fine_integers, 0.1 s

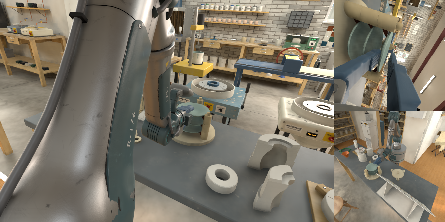R 669 79 993, 98 -5 -18, 18 0 98, 21. Base. Camera 37 -90 1316, 82 34 -46, 41 -91 6
66879,7914,99313,13639,13003,10787,2117,0,0,0

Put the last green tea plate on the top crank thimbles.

66876,7873,99339,13637,13000,10790,3117,0,2,0
